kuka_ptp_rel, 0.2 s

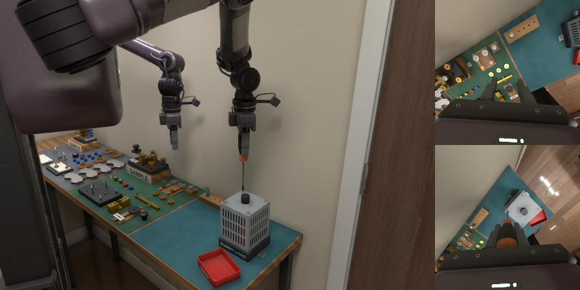R joints 110 -13 -130 78 -49 27 -161, 474 85 298, 0 0 -100, -25 -97 0, 29. L joints 94 84 -119 125 -68 -14 -57, 314 341 248, 0 0 -100, -9 -100 0, 44. Torso joints 945. Base. Camera 116 -721 647, 30 88 -36, 94 -33 -1

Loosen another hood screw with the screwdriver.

R: PTP_REL {A1 -1.86, A2 1.45, A3 3.19, A4 -0.66, A5 -4.26, A6 -1.92, A7 13.12}
R: GRIP(0.3)
L: PTP_REL {A1 0.00, A2 0.01, A3 0.00, A4 0.10, A5 -0.02, A6 -0.06, A7 0.08}
